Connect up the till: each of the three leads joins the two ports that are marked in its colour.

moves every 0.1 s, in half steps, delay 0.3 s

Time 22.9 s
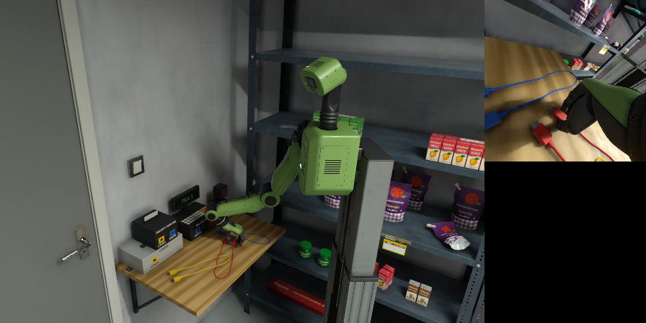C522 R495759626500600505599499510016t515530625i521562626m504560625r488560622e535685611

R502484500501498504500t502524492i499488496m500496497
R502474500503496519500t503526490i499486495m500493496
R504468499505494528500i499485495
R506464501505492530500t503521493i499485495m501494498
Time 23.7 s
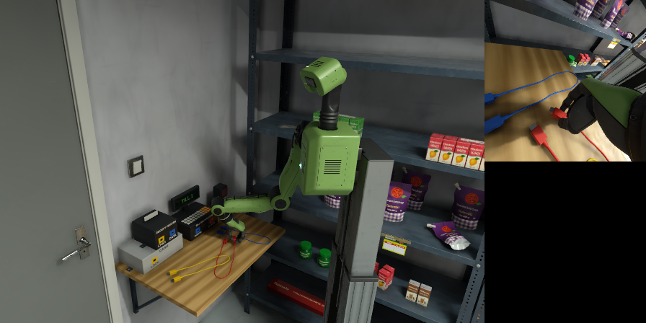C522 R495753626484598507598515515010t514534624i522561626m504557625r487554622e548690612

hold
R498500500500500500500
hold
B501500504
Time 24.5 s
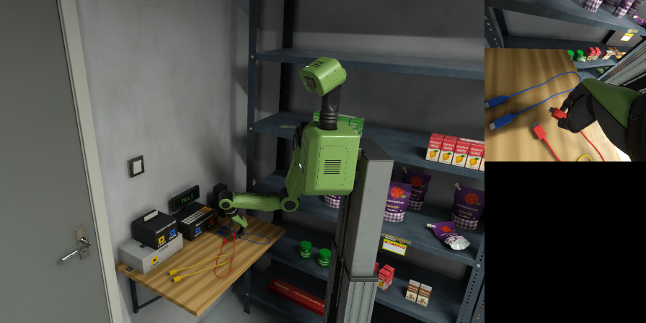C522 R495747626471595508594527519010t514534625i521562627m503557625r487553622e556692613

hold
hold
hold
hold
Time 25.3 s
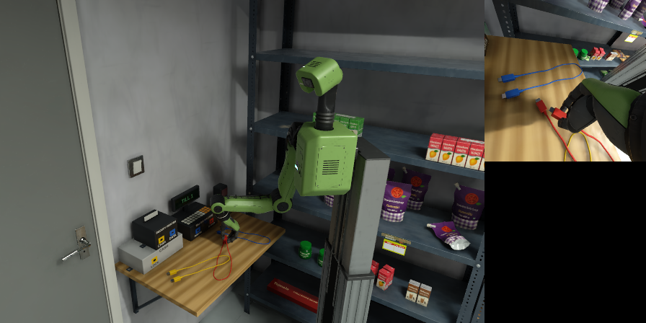C522 R485746617470595505592528528010t514534625i521562627m503556625r487553622e547692610

R516490533504488501500
R529482565510474502500
R541482584511468499500
R545488583512468493500
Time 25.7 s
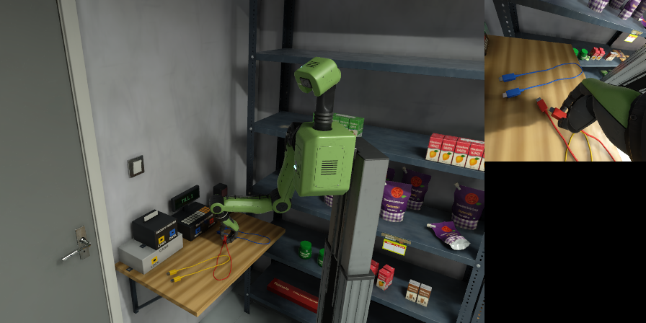C522 R484747617470595505592527527010t514534625i521562627m503556625r487553622e547692610

R547494584512470484500
R547496582513472483500
R548500580511474480500
R550502581512476478500
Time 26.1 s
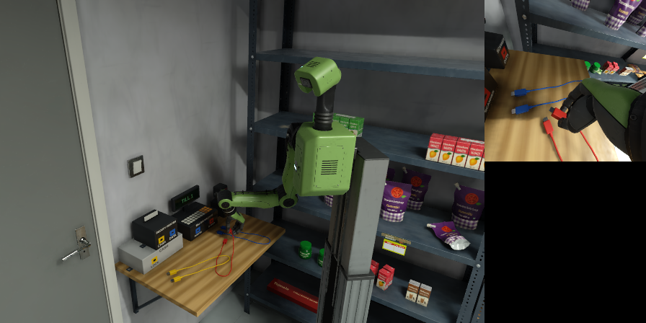C522 R491744632470595506585524547010t514534625i521562627m503556625r487553622e556690621

R552502581512476478500
R552502581510476478500
R552504581510474478500
R550504579508476477500
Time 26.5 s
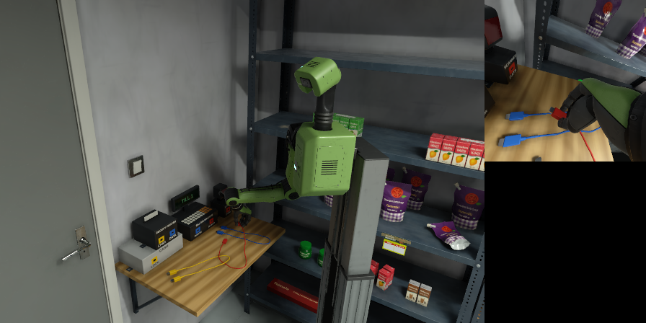C522 R502744648482598509577508564010t514534625i521562627m503556625r487553622e563686633

R545504569507478479500
R537504557506484483500
R522502534504490491500
hold
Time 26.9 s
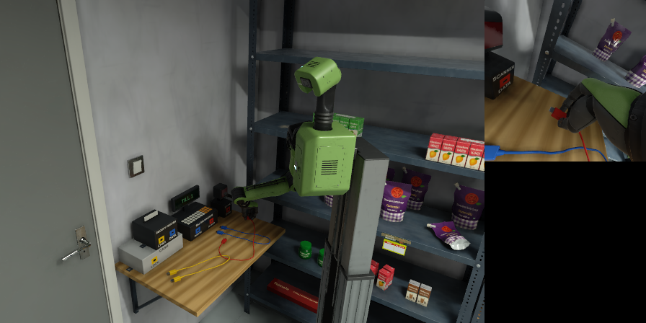C522 R511745663494599513566494575010t514534625i521562627m503556625r487553622e569680642

hold
hold
hold
hold
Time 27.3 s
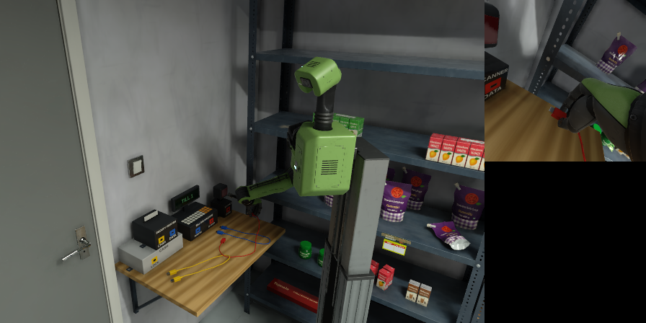C522 R518745673502599516557485581010t514534625i521562627m503556625r487553622e572677647

hold
hold
hold
R473510518498500500500
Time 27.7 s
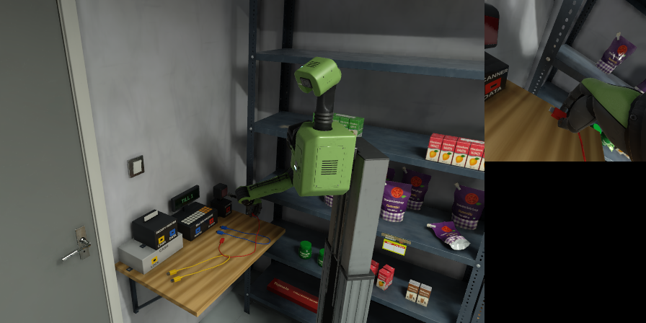C522 R518745673502599517557485581010t514534625i521562627m503556625r487553622e572677647

R445518538498498501500
R428520550496498501500
R427518552496498501500t502520493i499484495m501494498r500498500
R429514552495498503500t503522491i499483494
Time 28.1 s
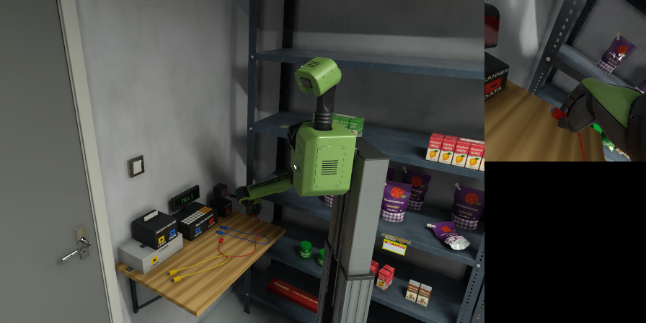C522 R516746674502599516557485581010t514534625i521562627m503556625r487553622e570677646

R434510549493498502500t503525490i499482493m501493497
R449504539495500503500
R463500526496500501500
R477498517
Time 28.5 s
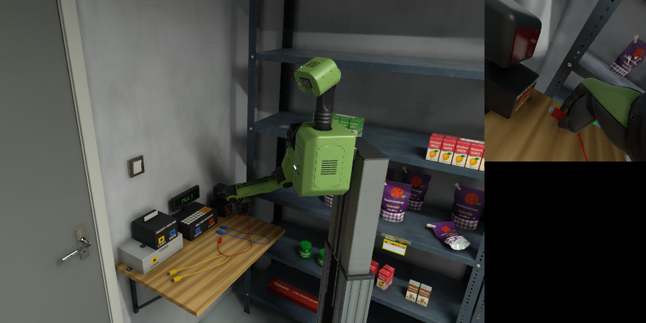C522 R501750684501599512556489582010t514534625i521561627m504556625r487552622e555678645

R487498511498500500500t502518494i500486496m500495498
R492498508
R492498506
R491498504500500502500m501494498
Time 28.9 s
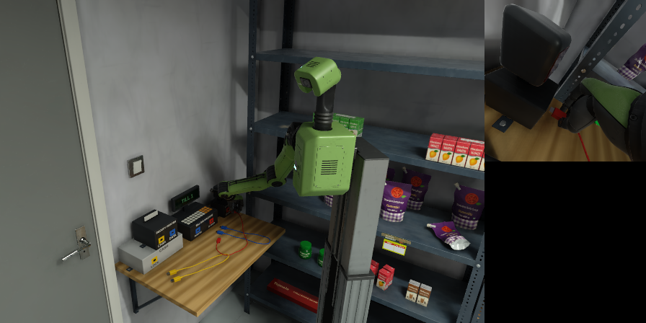C522 R493751690501600509556493582010t514534624i521561626m504556625r487552622e544677644

R493498504
R493498502t503521493i498484494m501493497
Rt504523492i498483494r500498500
Rt504526490i498482493m501492496
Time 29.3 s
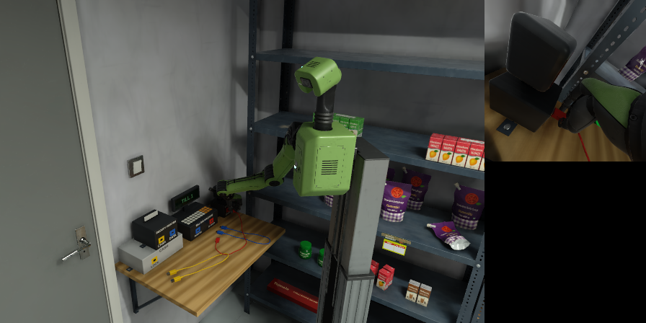C522 R491751692501600508556493582010t514534625i522561627m503556626r487552622e542676644

hold
hold
hold
hold
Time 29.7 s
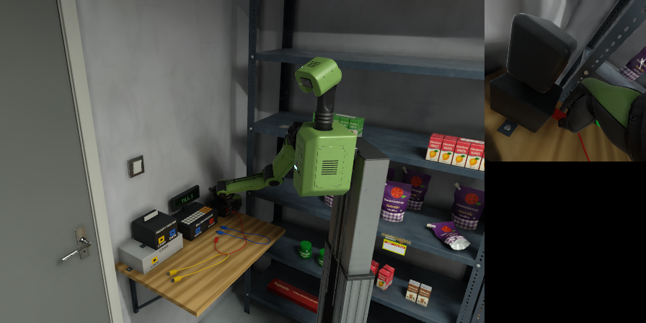C522 R491751692500600508557493582010t513534625i521561627m504556626r487551622e541676644

hold
hold
hold
hold
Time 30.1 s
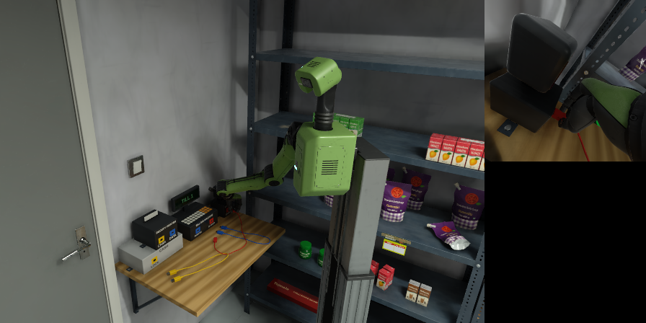C522 R491751692500600508557493582009t513534625i521561627m504556626r487551622e541676644

R491498502
R487498503
R487498503
R487498503500498502500
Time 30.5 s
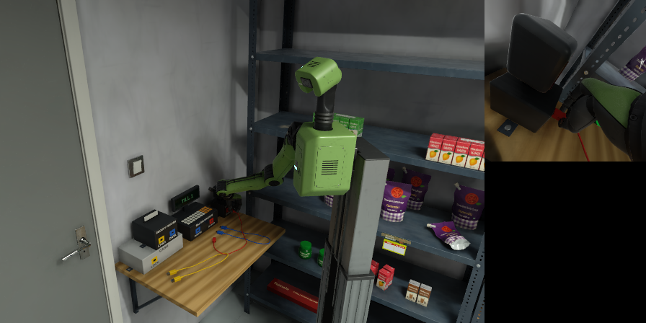C522 R491751692501600508557493582009t513534625i521561627m504556626r487551622e541676644

hold
hold
hold
hold
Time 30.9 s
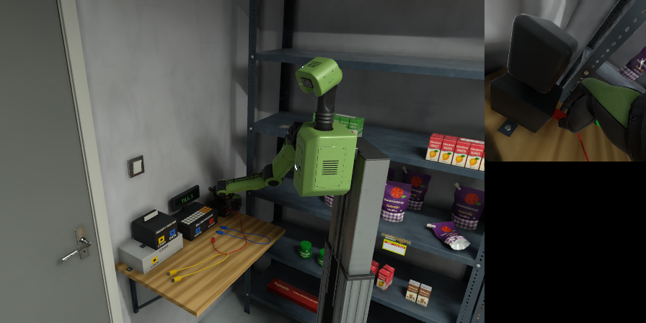C522 R491751692501600507557494582009t513534625i521561627m504556626r487551622e540676644

hold
hold
hold
R483498504
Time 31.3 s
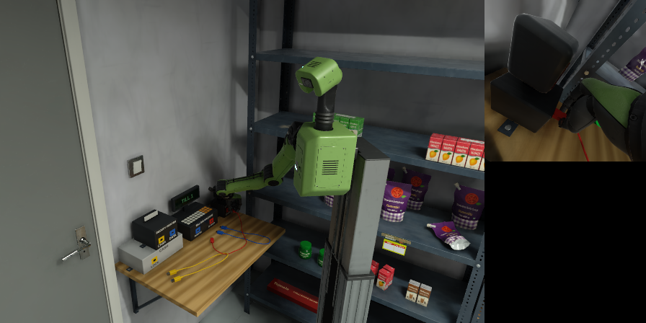C522 R491751692501600507556494582009t513534625i521561627m504556626r487551622e540676644

R478496505499500504500
R474496506
R471496507499498504500
R467496508499496506500
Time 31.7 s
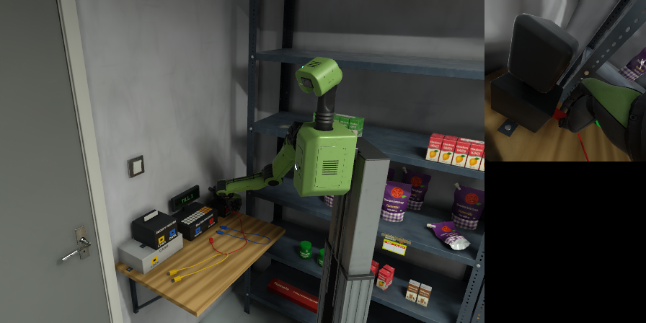C522 R491751692501600507556494582009t513534625i521561627m504556626r487551623e540675644

R465496508499496506500
hold
R472496505
hold
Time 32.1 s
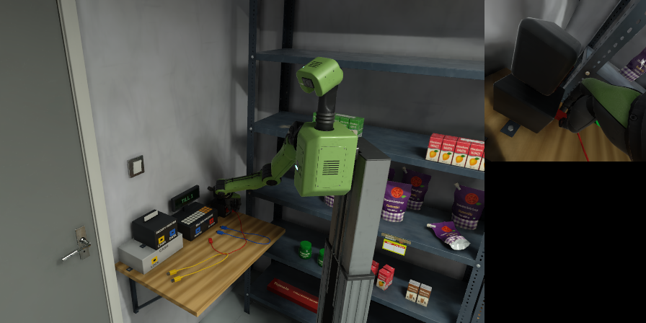C522 R489750692501600506557495582009t513535624i521562627m504557626r487551622e537675644

hold
hold
hold
hold
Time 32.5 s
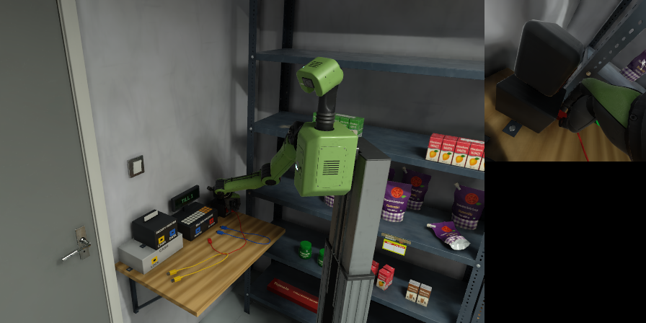C522 R489751692501600505557495582009t513535624i521562627m504557626r487551623e537675643

hold
R481496503501498504500
R489498501503498505500
R496500501503498503500
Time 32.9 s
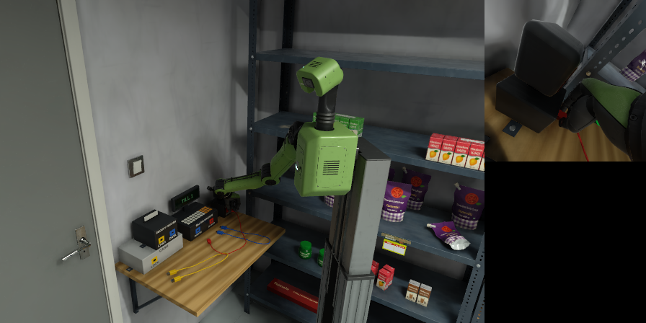C522 R489750692501600505557495582009t513535624i521562627m504557626r487551623e537675643

R502500499503498503500
R505500497
R507500496502500500500
Rt503521492i499483494m500493497
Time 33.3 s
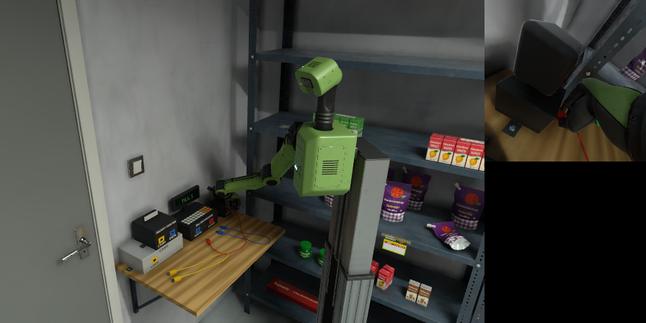C522 R489751692501600506557495582009t513535624i521562627m504557626r487551623e538675644

R507502498t502519493
Rt502522492
Rt503524491i498482494m501493497
Rt503525490i498481493m501493497
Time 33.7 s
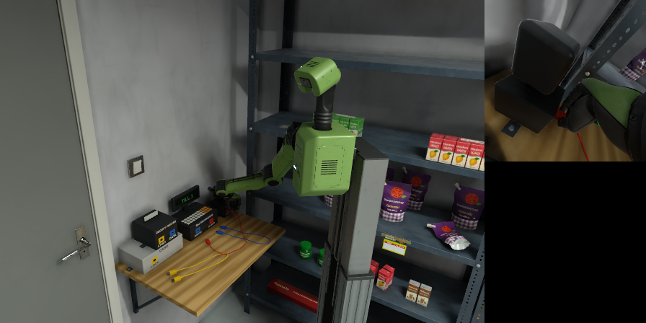C522 R490750692500600508556494582009t515535625i521562627m504556626r487550622e541676644

hold
hold
R505500497
hold
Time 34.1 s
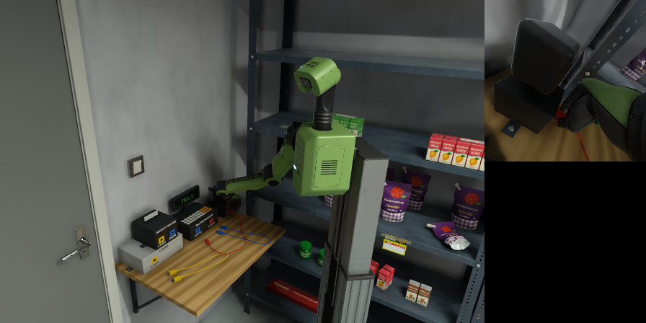C522 R490751692500600508556494582009t515534625i521561627m504556625r487550622e541676644

hold
hold
R502500499
R500500502
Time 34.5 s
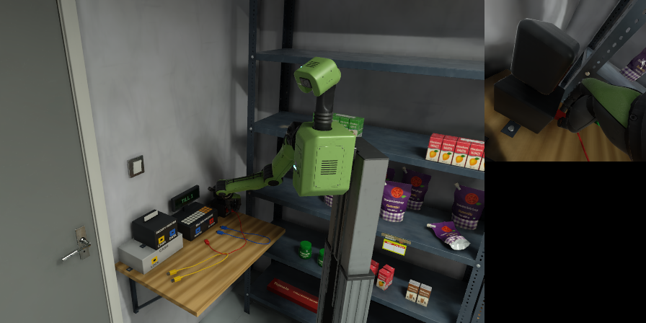C522 R490751692500600508556494582009t515534625i521561627m504555625r487550622e541676644

Rt502518493i500488495m500497498r500504500
R500500502500500500500t501503498i500499498m500506499r500509500
Rt500493500i500506499m500511500r500519501
Rt500492500i500507499m500512500r500515500
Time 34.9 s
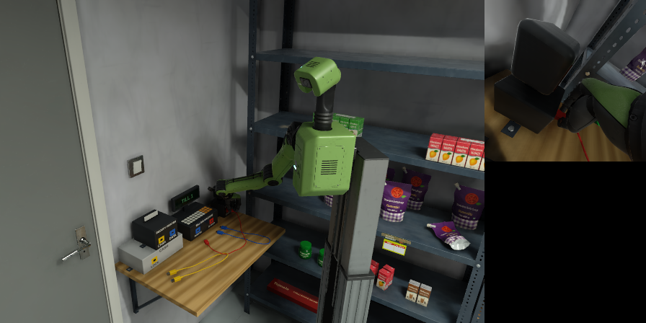C522 R490751692500600508556494582009t515534625i521561627m504555625r487550622e540675644

Rt500492500i500506499m500511501
Rt500496500i500503500m500504500
R500498498t500499500
R503494497t500496500i500503500m500503500r500504500
